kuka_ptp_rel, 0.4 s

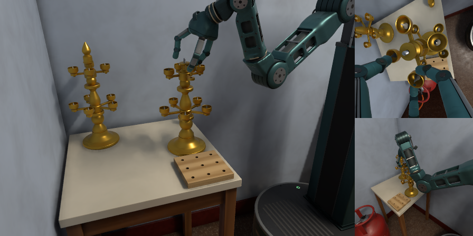R joints -12 51 107 -49 -104 -156, 605 -16 1053, 31 -22 -92, -62 69 -37, 55, tips 0 -56 152, 11 6 153, -33 19 153. Torso joints 565. Base. Camera 893 815 1252, -25 -88 -41, -96 29 -3

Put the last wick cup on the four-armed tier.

PTP_REL {A1 0.47, A2 -1.55, A3 0.35, A4 0.65, A5 0.92, A6 0.83}
GRIP(40.2)
